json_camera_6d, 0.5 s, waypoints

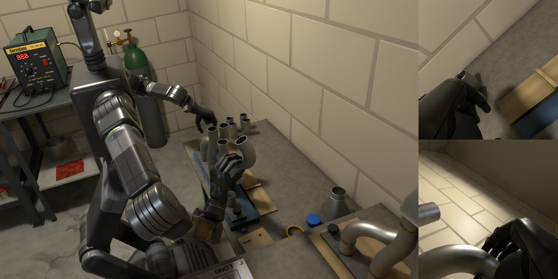R 90 78 1008, 76 -51 41, -45 -86 -23, 31, tips 15 22 124, 22 68 125, 4 68 125, -12 69 121, -27 66 109. L -7 -49 1481, 14 83 54, -96 24 -13, 26, tips 15 -18 124, 15 -75 125, 6 -43 75, -10 -40 66, -21 -39 60. Base. Camera 876, -13 -83 -53
{"right": {"position": [0.090, 0.078, 1.008], "rotation": [-0.473, 0.009, 0.881, -0.453, -0.860, -0.234], "gripper": 0.031, "thumb": [0.015, 0.022, 0.124], "index": [0.022, 0.068, 0.125], "middle": [0.004, 0.068, 0.125], "ring": [-0.012, 0.069, 0.121], "little": [-0.027, 0.066, 0.109]}, "left": {"position": [-0.007, -0.049, 1.481], "rotation": [0.237, 0.503, -0.831, -0.962, 0.242, -0.128], "gripper": 0.026, "thumb": [0.015, -0.018, 0.124], "index": [0.015, -0.075, 0.125], "middle": [0.006, -0.043, 0.075], "ring": [-0.010, -0.040, 0.066], "little": [-0.021, -0.039, 0.060]}, "base": [0.000, 0.000, 0.000]}

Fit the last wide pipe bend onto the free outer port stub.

{"right": {"position": [0.092, 0.116, 1.029], "rotation": [-0.585, -0.202, 0.785, -0.140, -0.929, -0.343], "gripper": 0.016, "thumb": [0.014, 0.052, 0.115], "index": [0.021, 0.051, 0.120], "middle": [0.004, 0.059, 0.122], "ring": [-0.012, 0.067, 0.121], "little": [-0.027, 0.065, 0.109]}, "left": {"position": [-0.007, -0.049, 1.481], "rotation": [0.237, 0.502, -0.832, -0.962, 0.242, -0.128], "gripper": 0.026, "thumb": [0.015, -0.018, 0.124], "index": [0.015, -0.075, 0.125], "middle": [0.006, -0.043, 0.075], "ring": [-0.010, -0.040, 0.066], "little": [-0.021, -0.039, 0.060]}, "base": [0.000, 0.000, 0.000]}
